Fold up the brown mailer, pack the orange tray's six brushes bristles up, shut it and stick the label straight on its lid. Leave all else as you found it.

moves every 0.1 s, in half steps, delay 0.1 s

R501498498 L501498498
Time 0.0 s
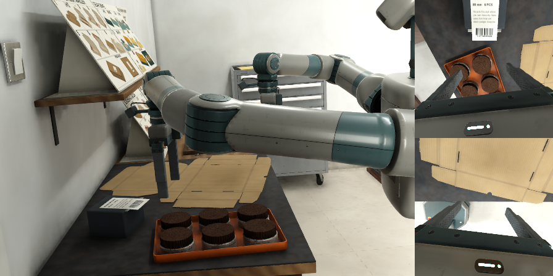C513 R546598633500600500514500599128e617544677 L467598540500600500515500599128e500542462

B500498500
B499491499
R503498499 L503498499 B497482498
B495472497
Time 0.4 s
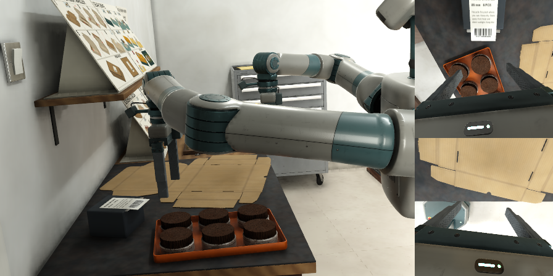C513 R547598636500600500515500599128e618544680 L468599543500600500515500599128e501542466

B494464496
B492456495
B491449494
B490443494
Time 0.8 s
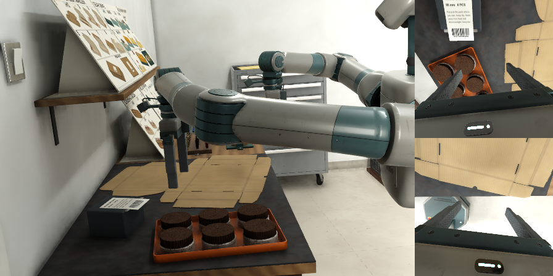C513 R553598651500600500516500599128e624544692 L473598560500600500516500599128e504542479

B490439493
B489435492
B489432492
B488430492
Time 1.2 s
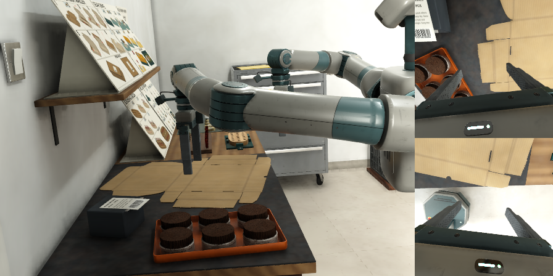C513 R566598682500600500518500598128e639544723 L484598592500600499519500598128e514542513

B488430492
B488432492
B489435493
B490438493
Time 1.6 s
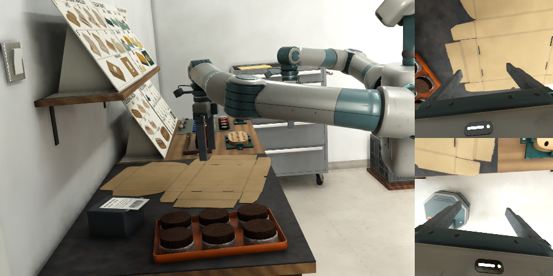C513 R578598707500600500520500598128e649544744 L494598620500600499521501598128e521542536

B491443493
B491449494
B492456495
B494464496
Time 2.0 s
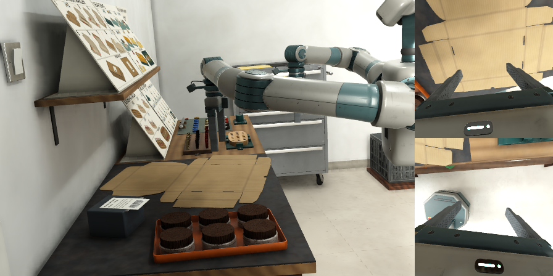C513 R590598733500600499522500598128e664544771 L504598646500600499523501597128e530542566

B496473497
B497482498
B498491499
hold
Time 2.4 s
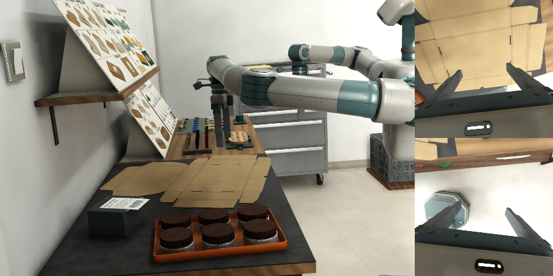C513 R593598741500600500523500597128e667544778 L507598655500600499523501597128e533542574

hold
hold
hold
hold
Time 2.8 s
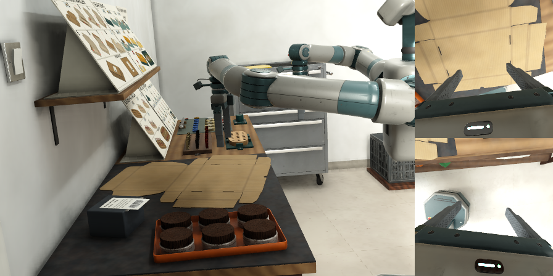C513 R593598740500600500523500597128e668544779 L508598655500600500523500597128e533542574

hold
hold
R466500468500500500492 L515502487500516500460
R432504440 L527508477500532500460
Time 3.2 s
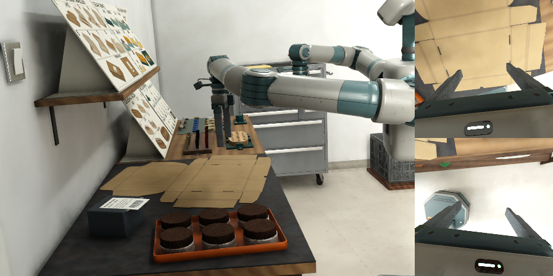C513 R593598740500600500523500597120e667543779 L508598655500600499525501597110e533542574

R404506414 L536512468500544500460
R397508407e364430471 L535514465500546500460
R397508407e364434462 L539512467501546498460
R398508409 L540512467501546498460
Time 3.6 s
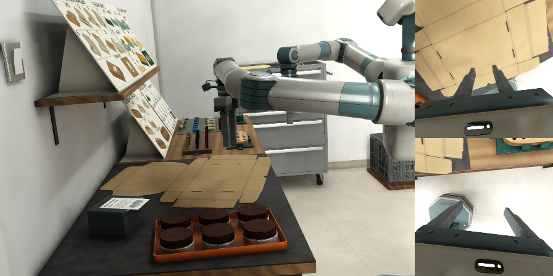C513 R576600725501600500523500597120e645531774 L514601650499600499550501587039e532544567

R398506409 L540512467501548498461
R397508407 L539512467500548500500
R397508407 L539512467500548500500
R396508409e376478430 L539512465500546500500
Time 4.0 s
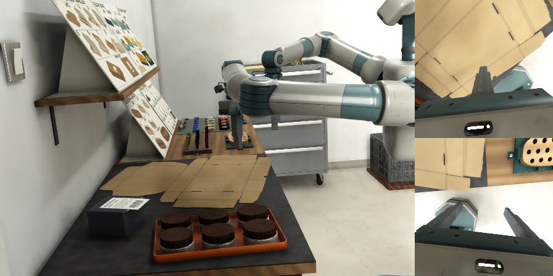C513 R558601710501600500523500597120e622524764 L521603644499600500572501569000e531546561

R396506409e381480424 L540512467501546498500
R396506409e385486419 L540512467501546498500
R399506408e389494414 L540512467498548499500
R398508409e392502411 L539512467498548499500e499508471
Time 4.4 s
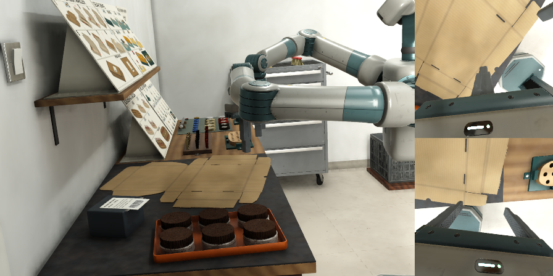C513 R542602697501600500523500597120e607521754 L526606640500600500587500550000e531548556

R396508409e397506407 L539512467500548500500e502508470
R398508409 L539512467501546498500
R398508409501498503500 L540512467501546498500
R398506409 L540512467500546500500
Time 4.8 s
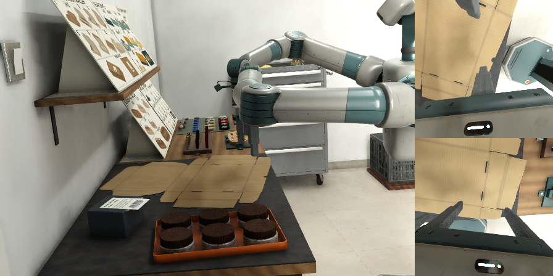C513 R523604679501600500523500597120e585522734 L534608634500600500598500520000e531550549

R398506409 L540512467500546500500
R396508409e421528380 L540512467500546500500
R398508409e426532374 L540512469499548497500
R403508416e434534373 L537512470498546499500
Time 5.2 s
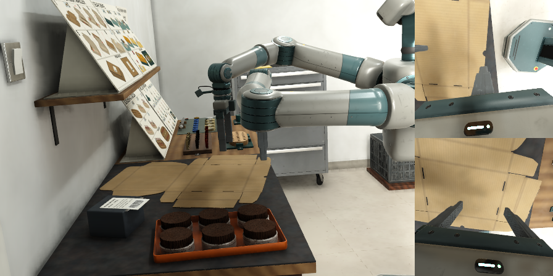C513 R507606665501600500522500598120e575525720 L540610629500600500600500495000e531552546

R432504440 L527508479500532500500
R465500470
hold
hold
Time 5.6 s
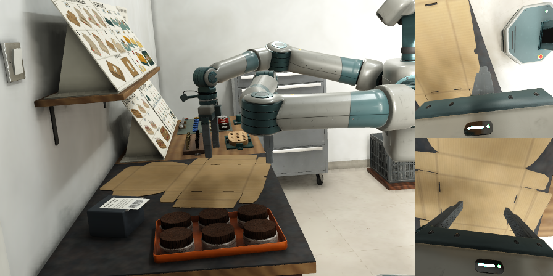C513 R496607655501600500522499598120e566529703 L543612625500600501597500478000e531553542

hold
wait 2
L503498499
R504496502 L504496500
hold
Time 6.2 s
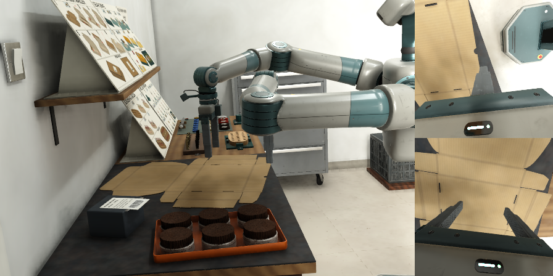C513 R496607656500600500522500598120e566529703 L544612626500600500598500478000e531553542

R502496501
hold
hold
hold
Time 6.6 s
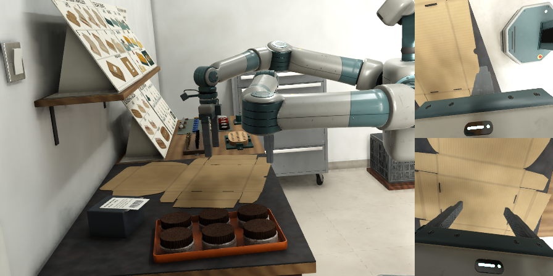C513 R496607656500600500522500598120e567529703 L544612626500600500598500478000e531553542

R505522502 L503518503
R507548505 L502536505
R505570509 L503552508
R504574511500502500500 L501552507
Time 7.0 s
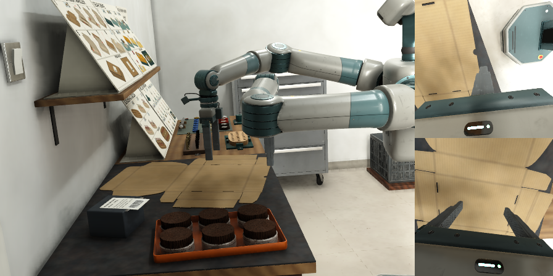C513 R496613657500600500522500598120e566533704 L544617626500600500598500478000e531556543

R506572507e493540506 L503552508500502500500
R506570507e494538504 L504552506
R505566504 L502550505
R505560504 L501544503
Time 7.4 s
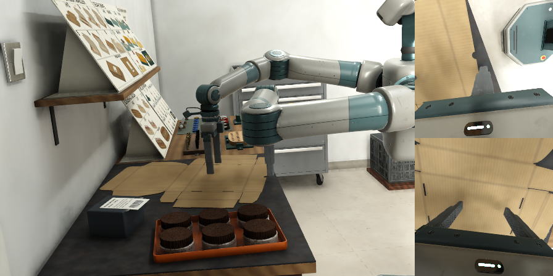C513 R497624658500600500523500597120e565537705 L544625627500600500597500477000e531561544

R503546499 L499528502
R503532499 L497512501
R504534500 L485504504
R506534501 L473502508
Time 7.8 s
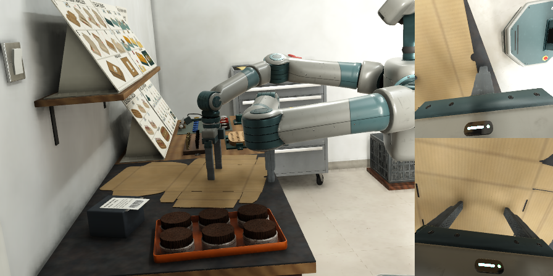C513 R497629658499600500523500597119e564541706 L544629628500600500597500477000e531565544

L471498507
L481494505
L485484504501500507500
L485474504504498515500
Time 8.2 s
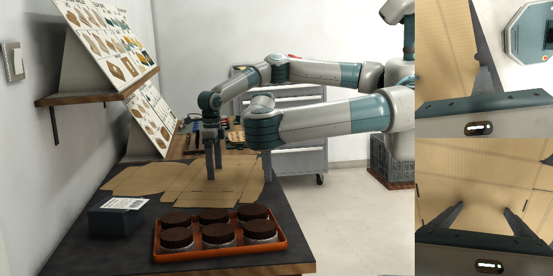C513 R497629658499600500523500597119e564542706 L542629628502600500597498477000e531565544

L482464505505498524500
L480458506508498527500
L470452509507500529500
L467452510507500525500e500458496
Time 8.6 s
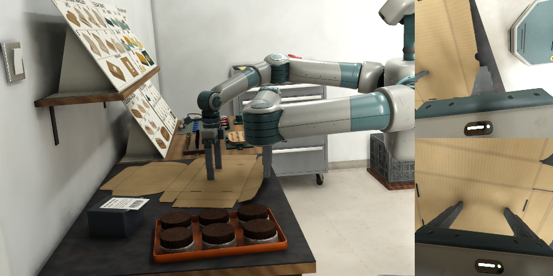C513 R497629658499600500523500597119e564542706 L540623628489599503597511477000e531560544

L492476503502500510500
L526508496498500490500
L538540493495500476500
L529554493495500472500
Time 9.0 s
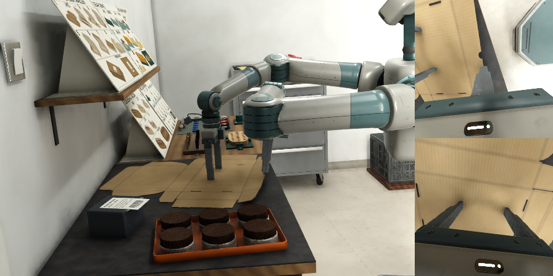C513 R497629658499600500523500597119e564541706 L542623628490599502597510477000e531559544

L503538499505500483500
L483512504516500498500
L473486506522500510500
L475476507524498510500
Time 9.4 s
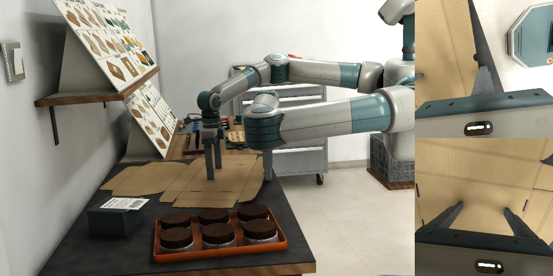C513 R497629658499600500523500597119e564541706 L541627628496600508597506477000e532564539

L475472507524498510500
L470470509526496511500
L456466511531496514500
R509534500 L443464515537494514500
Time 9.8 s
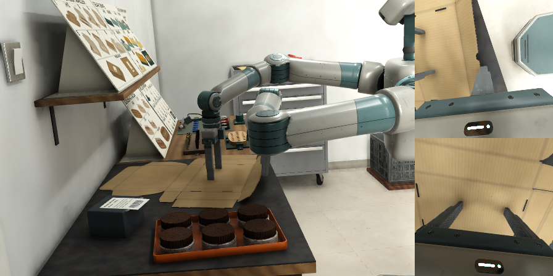C513 R497629658499600500523500597119e564542706 L538622629490597523597515480000e534565530

L434468517542492514500
L429480517540488513500
L432490516532490512500
L435494513523492508500
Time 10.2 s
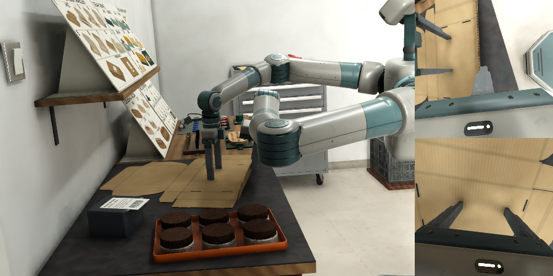C513 R497629658499600500523500597119e564542706 L528617632483588545596525488000e538570518

L440506513
L442518512505496502500
L445528511
L445536511
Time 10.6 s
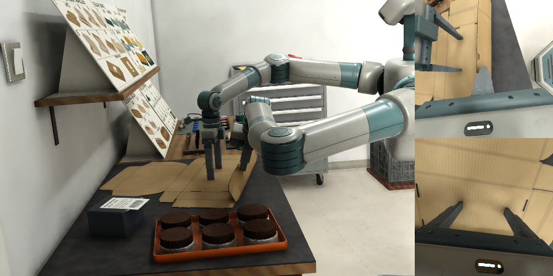C513 R497629658499600500523500597119e564542706 L520619634482585549596526491000e539573517

L444540508e498514510
L442540507
L450544504
L465548504
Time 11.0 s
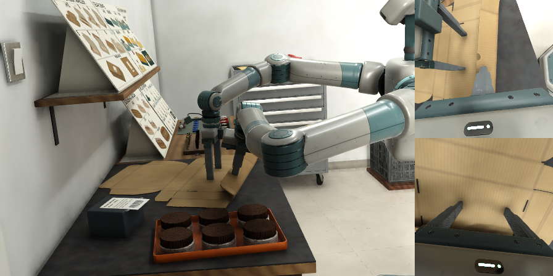C513 R496628658498600500524500597120e564542705 L514622635482585550596526491000e539574518

L471548502
L473540501
L486506496
L499466488
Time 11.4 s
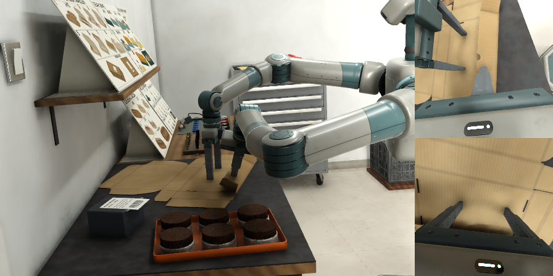C513 R496628658498600501524500597120e564542705 L513623635482585550596526491000e539575518

L504432476
L504410465498498504500
L492422448491502500500
L473444436480504496500
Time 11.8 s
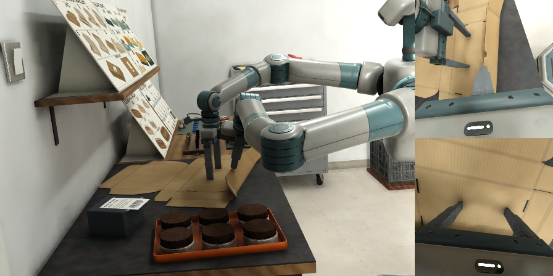C513 R496629658499600500524500597120e564542706 L513611629481585548596527491000e539568514

L449468423472506490500
L431486413468506488500e497454501
L419498406468506488500
L415504406468506488500
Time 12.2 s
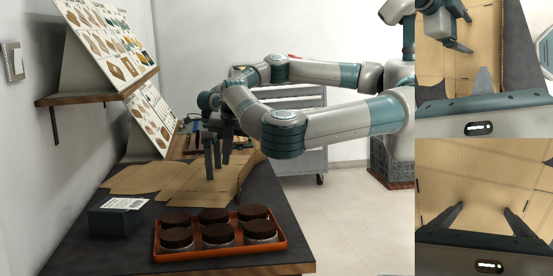C513 R496629658499600500524500597120e565541706 L505607617487592536597520485000e539562514

L411508413469504491500
L405512423472504494500
L397518435475502498500
L391524446480500502500
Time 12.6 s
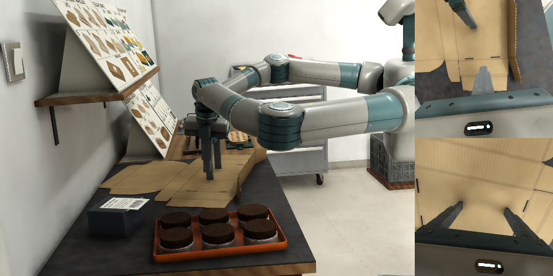C513 R496629658499600500524500597120e565541706 L487609600494598518597510479000e537557518

L386528457481500505500e482492560
L382530459482500507500
L381530463482500507500
L386530465483500508500
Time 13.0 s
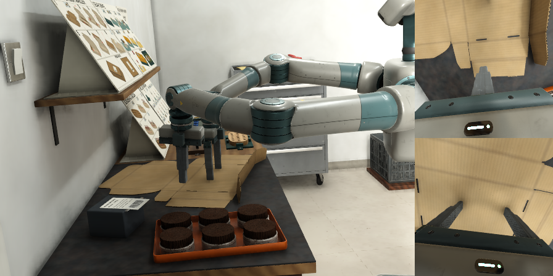C513 R496629658499600500524500597120e565541706 L467614593493599508597509477000e534556529

L419520475486498507500
hold
hold
L497500501
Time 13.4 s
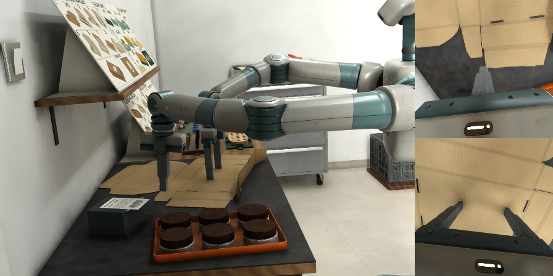C513 R496629658499600500524500597120e565541706 L457616589491600503597509478000e532556537

hold
hold
hold
L498502504
hold
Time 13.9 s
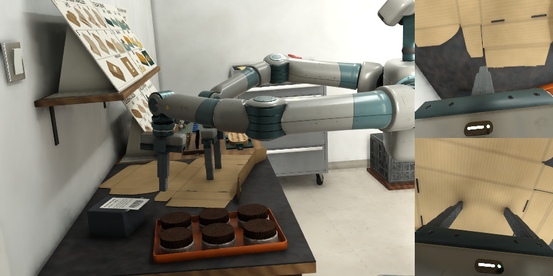C513 R496629658499600500524500597120e565541706 L457616589490599502597510478000e532556537

hold
L501500503
L501500503
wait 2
R510534498 L490518509501504494500
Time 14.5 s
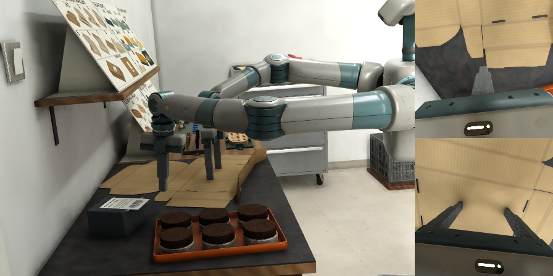C513 R496629658499600500524500597120e565541706 L457617590490599502597510478000e532556538

L480536515499506488500
R509534500 L474550519496508485500
R506534501 L474550519495508487500
L481546514496506489500
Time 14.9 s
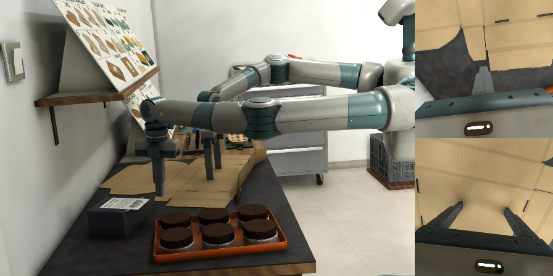C513 R496629658499600500524500597120e565542706 L453622592497600502597504474000e531558548

L490542509
L498534505
L501522503
L503510508
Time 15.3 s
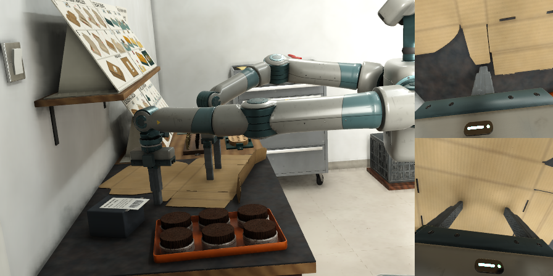C513 R496629658499600500524500597120e564542706 L451629594501600501596500472000e531561563

L507506518
L508504526
L508500521
L504492515
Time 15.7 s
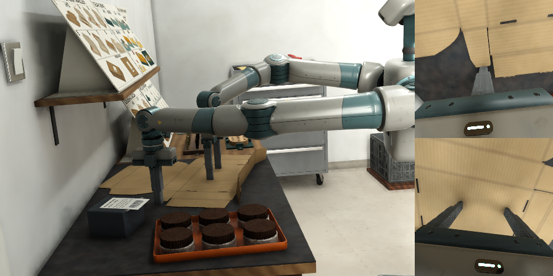C513 R496629658499600500524500597120e564542706 L452629595500600499596500473000e531561564

L505482513
L504468515502502501500
L505458518505502504500
L509448524505502509500e498474455
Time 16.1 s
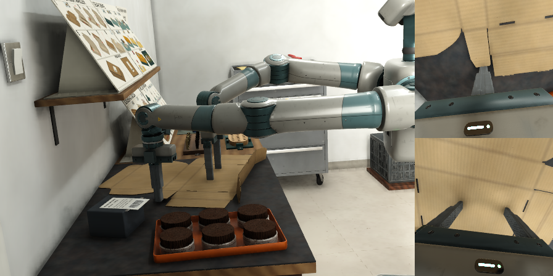C513 R496629658500600500524500597120e564542706 L452626595500600499596500472000e531560564

L512438533508500512500e500468441
L514434543508500512500
L517438556
L519450565
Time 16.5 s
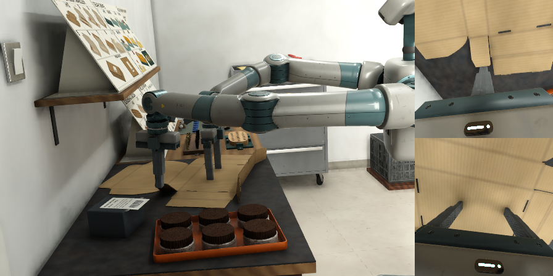C513 R496629658499600500524500597120e564542706 L453616600492600501596508472000e530555555

L524466576
L526482581501500498500
L524500580498500495500
L524512580500500489500
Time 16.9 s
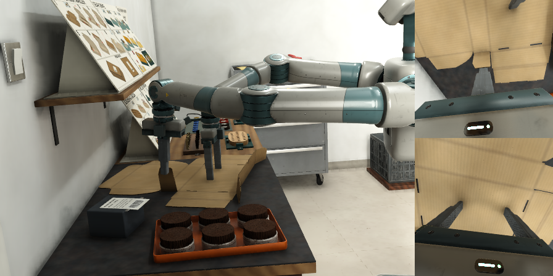C513 R496629658499600500524500597120e564542705 L457610613492600502596508472000e531552560

L523524582505502485500
L524538580510500482500
L524550574515500487500
L521564562517500490500
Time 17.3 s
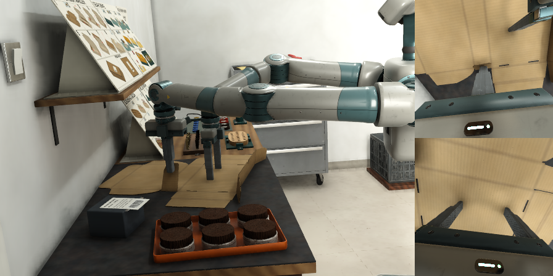C513 R496629658499600500524500597120e564542705 L461615628502600507596500472000e534554582

L515572546519500495500
L509566530517500496500
L506546516
L504520506505500498540
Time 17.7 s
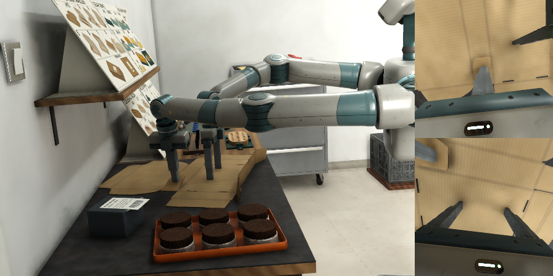C513 R496629658499600500524500597120e564542705 L463625634505599516596500472000e533560581

L503496499500500500540
L499488487498500504540
Re495522496 L494482464493500512540e487488435
L489478441487498520540
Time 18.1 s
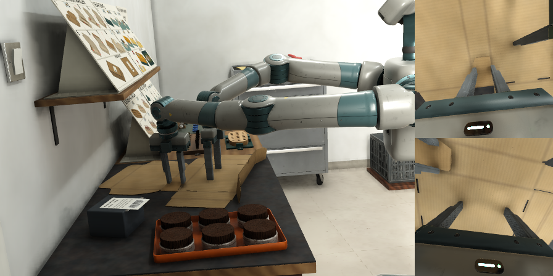C513 R496629658499600500524500597120e564542705 L463625634504599516596501472055e533562580

L487478425482498525536
L491480422482498525500
L502486442488500519500
L515490465493500510500
